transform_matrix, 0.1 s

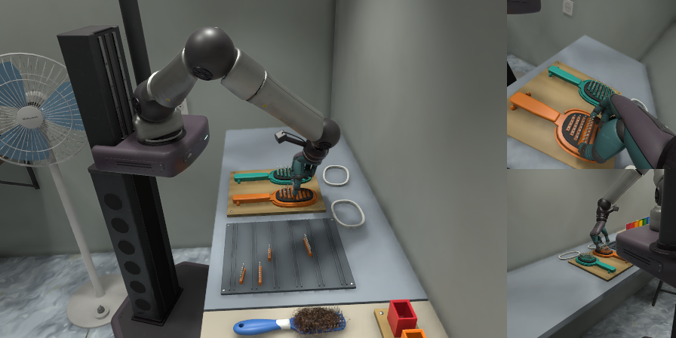R 436 52 48, -22 -17 -96, -27 96 -11, 34, tips 15 13 124, 15 79 125, 6 44 72, -10 40 64, -22 40 58. Base. Camera 604 -876 647, -26 83 -49, 96 27 -6
matrix: -0.938 -0.270 -0.218 0.436 -0.236 0.957 -0.167 0.052 0.254 -0.105 -0.961 0.048; gripper: 0.034; thumb: 0.015 0.013 0.124; index: 0.015 0.079 0.125; middle: 0.006 0.044 0.072; ring: -0.010 0.040 0.064; little: -0.022 0.040 0.058
base: 0.000 0.000 0.000

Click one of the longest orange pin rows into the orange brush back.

matrix: -0.945 -0.270 -0.185 0.437 -0.247 0.959 -0.140 0.055 0.215 -0.087 -0.973 0.044; gripper: 0.031; thumb: 0.014 0.014 0.124; index: 0.015 0.078 0.125; middle: 0.006 0.043 0.072; little: -0.021 0.040 0.058
